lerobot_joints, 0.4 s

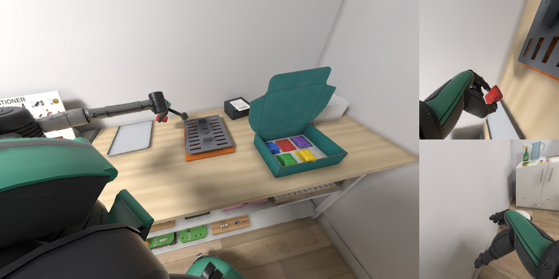R joints -10 10 1 143 131 104 -60, 354 -407 100, 65 -40 -64, -53 -85 -1, 96, tips 15 -12 123, 21 106 124, 4 106 125, -13 107 122, -28 104 102. L joints 95 97 -100 108 27 -69 50, 433 628 108, -14 57 -81, -87 -47 -18, 16, tips 15 -24 125, 15 -67 126, 6 -43 71, -10 -41 63, -22 -40 57. Torso joints 234. Base. Head 38 36. Camera 128 54 472, 55 49 -67, 61 -79 -8
{"right_j1.pos": -9.6, "right_j2.pos": 10.3, "right_j3.pos": 1.4, "right_j4.pos": 143.4, "right_j5.pos": 131.1, "right_j6.pos": 103.9, "right_j7.pos": -59.6, "right_grip.pos": 100, "right_thumb_x.pos": 14.9, "right_thumb_y.pos": -12.0, "right_thumb_z.pos": 123.1, "right_index_x.pos": 21.1, "right_index_y.pos": 105.6, "right_index_z.pos": 124.2, "right_middle_x.pos": 3.9, "right_middle_y.pos": 106.3, "right_middle_z.pos": 125.3, "right_ring_x.pos": -12.6, "right_ring_y.pos": 106.7, "right_ring_z.pos": 121.6, "right_little_x.pos": -28.1, "right_little_y.pos": 104.4, "right_little_z.pos": 102.2, "left_j1.pos": 94.6, "left_j2.pos": 96.9, "left_j3.pos": -99.6, "left_j4.pos": 108.1, "left_j5.pos": 26.8, "left_j6.pos": -68.5, "left_j7.pos": 49.8, "left_grip.pos": 17, "left_thumb_x.pos": 14.7, "left_thumb_y.pos": -24.1, "left_thumb_z.pos": 124.7, "left_index_x.pos": 15.2, "left_index_y.pos": -67.5, "left_index_z.pos": 125.9, "left_middle_x.pos": 6.4, "left_middle_y.pos": -43.3, "left_middle_z.pos": 70.9, "left_ring_x.pos": -9.7, "left_ring_y.pos": -40.8, "left_ring_z.pos": 62.8, "left_little_x.pos": -21.6, "left_little_y.pos": -39.6, "left_little_z.pos": 56.9, "t1.pos": 234.3, "forward.pos": 0.0, "left.pos": 0.0, "turn_left.pos": 0.0, "pan.pos": 37.6, "tilt.pos": 36.0}

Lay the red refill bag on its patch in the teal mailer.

{"right_j1.pos": -9.6, "right_j2.pos": 10.3, "right_j3.pos": 1.4, "right_j4.pos": 143.4, "right_j5.pos": 131.1, "right_j6.pos": 103.9, "right_j7.pos": -59.6, "right_grip.pos": 100, "right_thumb_x.pos": 14.9, "right_thumb_y.pos": -12.0, "right_thumb_z.pos": 123.1, "right_index_x.pos": 21.1, "right_index_y.pos": 105.6, "right_index_z.pos": 124.2, "right_middle_x.pos": 3.9, "right_middle_y.pos": 106.3, "right_middle_z.pos": 125.3, "right_ring_x.pos": -12.6, "right_ring_y.pos": 106.7, "right_ring_z.pos": 121.6, "right_little_x.pos": -28.1, "right_little_y.pos": 104.3, "right_little_z.pos": 102.2, "left_j1.pos": 92.6, "left_j2.pos": 92.7, "left_j3.pos": -96.3, "left_j4.pos": 121.7, "left_j5.pos": 24.4, "left_j6.pos": -79.5, "left_j7.pos": 46.9, "left_grip.pos": 13, "left_thumb_x.pos": 14.9, "left_thumb_y.pos": -26.8, "left_thumb_z.pos": 124.2, "left_index_x.pos": 15.4, "left_index_y.pos": -64.5, "left_index_z.pos": 125.2, "left_middle_x.pos": 6.4, "left_middle_y.pos": -43.4, "left_middle_z.pos": 71.6, "left_ring_x.pos": -9.7, "left_ring_y.pos": -40.8, "left_ring_z.pos": 63.9, "left_little_x.pos": -21.0, "left_little_y.pos": -39.6, "left_little_z.pos": 58.0, "t1.pos": 234.3, "forward.pos": 0.0, "left.pos": 0.0, "turn_left.pos": 0.0, "pan.pos": 37.5, "tilt.pos": 36.1}
